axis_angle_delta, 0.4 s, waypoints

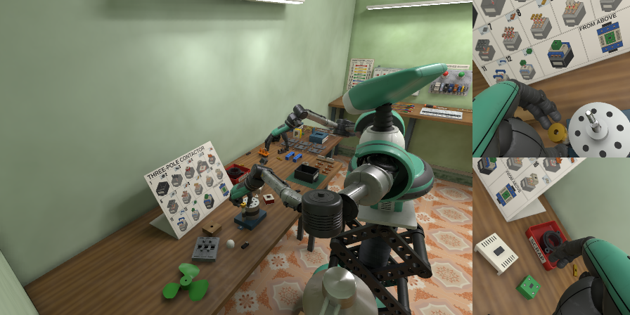R 493 -170 1008, 1 0 -100, 94 34 0, 88, tips 15 -5 125, 24 98 125, 7 98 126, -10 40 66, -21 39 59. L 506 234 920, -4 -19 -98, -99 -12 6, 26, tips 15 -26 125, 24 -69 126, 6 -66 125, -10 -41 59, -22 -40 54. Base. Camera 112 1028 1578, 42 -79 -44, -89 -45 -4

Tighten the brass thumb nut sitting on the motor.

right position: 0.0 0.0 0.0; gripper: 8.8; thumb: 0.0 -0.1 0.0; middle: 0.0 0.0 0.0; ring: 0.0 0.0 0.0; little: 0.0 0.0 -0.1
left position: 0.1 0.0 0.0; rotation: 0.04 0.19 0.98 50.8; gripper: 2.7; thumb: 0.0 0.0 0.0; index: 0.0 0.1 0.0; middle: 0.0 0.0 0.0; ring: 0.0 0.1 0.6; little: 0.1 0.1 0.5
base: 0.0 0.1 0.0
